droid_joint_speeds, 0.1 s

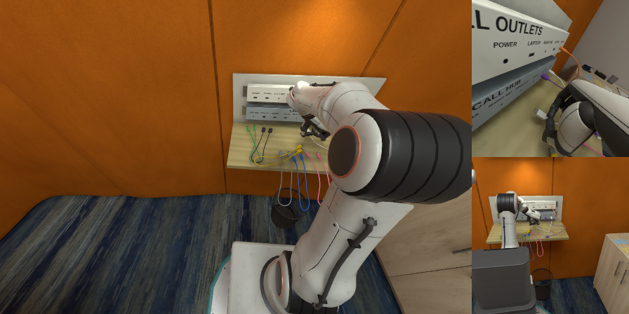R joints 4 9 104 -63 66 85, 637 -162 913, 18 -2 -98, 16 -99 5, 0, tips 25 56 155, 27 75 157, 9 64 89, -15 61 79, -32 60 72. Torso joints 353. Base. Camera 20 161 1418, 67 4 -74, 7 -100 0

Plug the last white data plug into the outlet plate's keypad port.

[-0.06, 0.07, -0.21, -0.09, 0.50, 0.20, 1.00, 0.000, 0.000, 0.000, 0.000, 0.000, 0.000, 0.000, 0.000, 0.000, 0.000, 0.000, 0.000, 0.000, 0.000, 0.000, 0.000, 0.000, 0.000, 0.00]
